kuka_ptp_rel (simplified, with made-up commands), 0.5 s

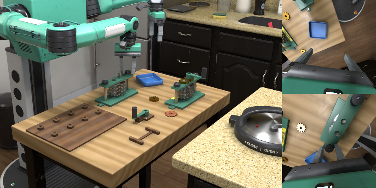R joints 92 9 -92 103 -89 88 147, 467 77 103, 0 0 -100, -80 -59 0, 39. L joints 109 71 -93 127 -77 97 -69, 436 329 203, 1 -1 -100, -82 58 -2, 110. Torso joints 611. Base. Camera 1487 -1198 699, -55 74 -40, 80 60 1

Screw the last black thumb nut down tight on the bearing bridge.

R: PTP_REL {A1 -0.56, A2 0.02, A3 0.62, A4 -0.05, A5 -0.35, A6 0.72, A7 -59.01}
